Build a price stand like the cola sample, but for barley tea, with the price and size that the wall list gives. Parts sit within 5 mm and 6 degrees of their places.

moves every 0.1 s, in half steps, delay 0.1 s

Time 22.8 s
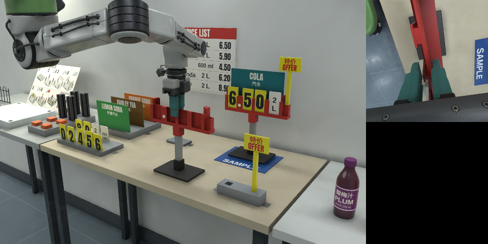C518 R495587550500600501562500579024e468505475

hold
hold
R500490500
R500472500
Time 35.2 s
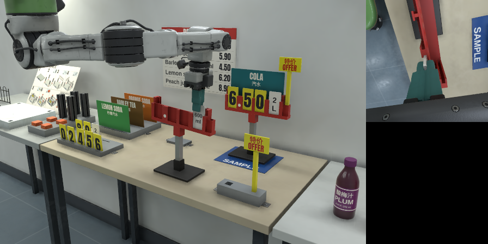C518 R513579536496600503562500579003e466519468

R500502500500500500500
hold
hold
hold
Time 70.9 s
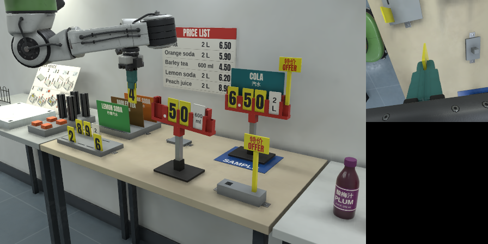C518 R451572604498600503561499579003e484513526

R561446430499500502500
R557448425e484488411
R555448421
R551448416500500500500
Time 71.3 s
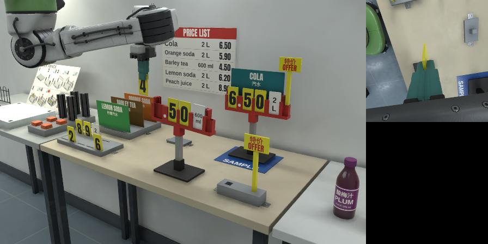C518 R464561590497600503561500579003e482509507

R548450414
R546458413
R541478419499500502500
R535510429
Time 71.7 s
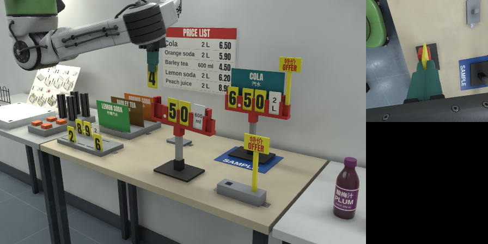C518 R475551572497600504561499579003e476507488

R524536451502502501500
R510552478
R501552496500500500500
R499540502
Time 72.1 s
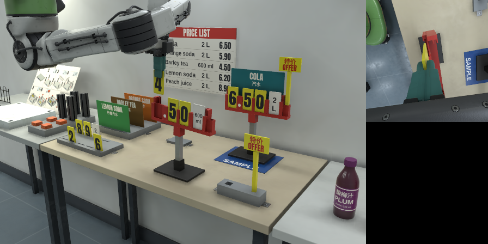C518 R480556561496600504562499579003e472512478

R499522502
R500510500
hold
hold
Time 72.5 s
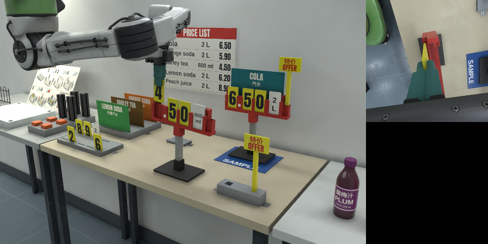C518 R480562561496600504562500579003e472516478

hold
R500502500
R500506500
R499508502
R499508502
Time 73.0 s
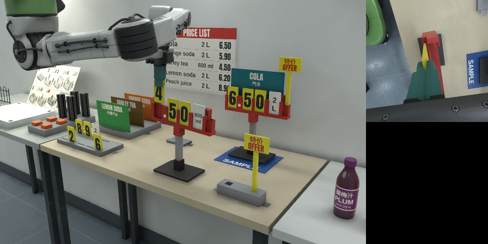C518 R480563561496600504562500579003e472516478

R498508499
R498508499
R500508500
R500510500
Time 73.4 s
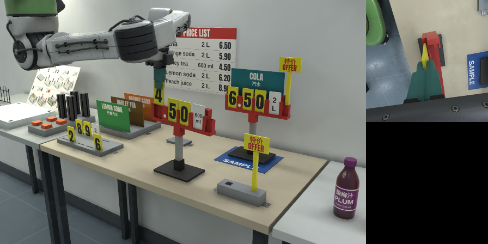C518 R480565561496600504562500579003e472517478

R500510500
R499510502
R499510502
R499510502
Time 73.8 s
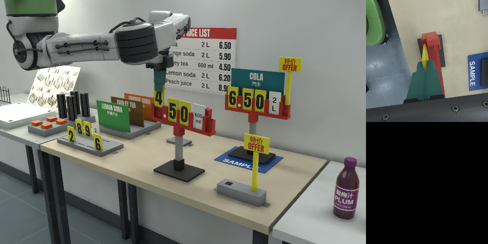C518 R480567562496600504562500579003e472518478

R498510499
R498510499
R500512500
R500512500
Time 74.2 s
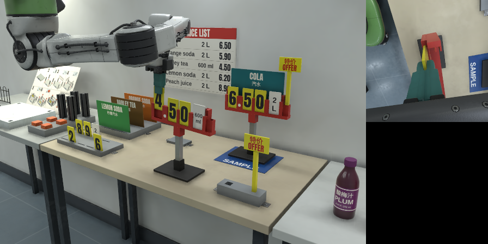C518 R480570562495600504562500579003e472520478

R500510500
R500508500
R499510502
R497510501
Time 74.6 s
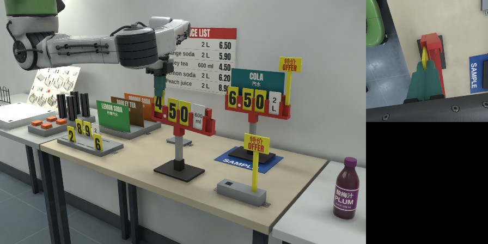C518 R480572562496600504562500579003e472521478

R498510499
R500510500
R499512502
R499510502
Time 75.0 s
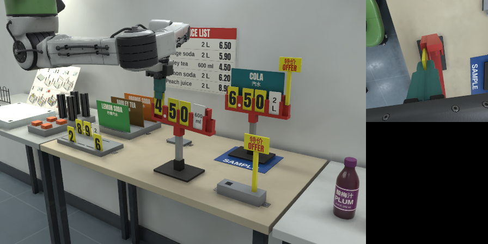C518 R480574562495600504562500579003e472522478

R500510500
R500510500
R500508500
R498506499
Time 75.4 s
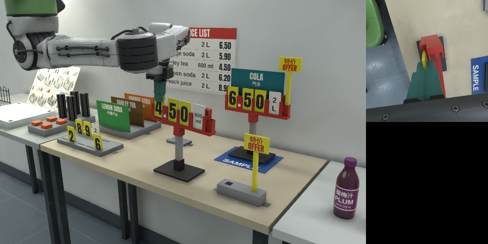C518 R480577562495600504562500579003e473524478

R498504499
hold
hold
hold
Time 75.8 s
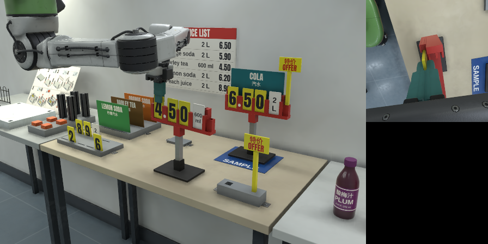C518 R480577562496600504562500579003e473524478

hold
R500500500500500500529
hold
hold
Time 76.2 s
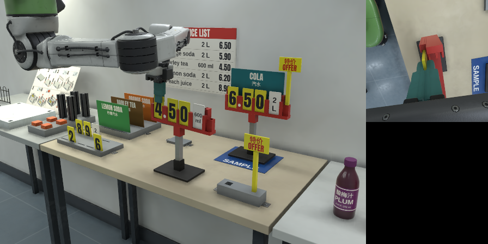C518 R480577562496600504562500579003e473524478

hold
hold
hold
R500496500
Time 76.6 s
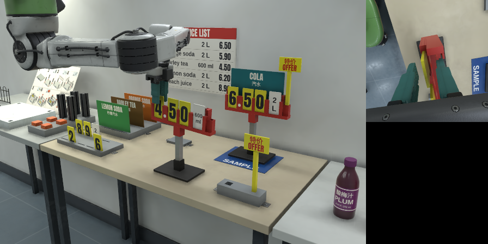C518 R480578562496600504562500579032e473524478

R500478500
R499456502
R493436514
R486428534
